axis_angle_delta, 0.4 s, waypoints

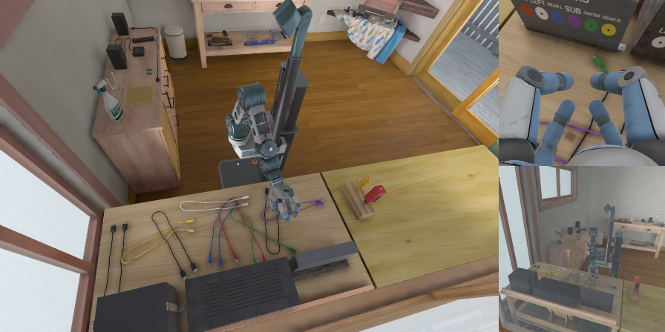R 10 626 116, -25 71 -66, 82 -21 -53, 37, tips 0 -28 157, 28 0 158, 0 28 158, -28 0 158. Base. Camera 337 971 1083, -18 -55 -82, -97 22 7

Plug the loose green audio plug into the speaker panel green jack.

position: 0.8 12.8 -4.8; rotation: -0.05 -0.02 1.00 19.1; gripper: 3.7; thumb: 0.0 0.0 0.0; index: 0.0 0.0 0.0; middle: 0.0 0.0 0.0; ring: 0.0 0.0 0.0
base: -0.1 0.0 0.0
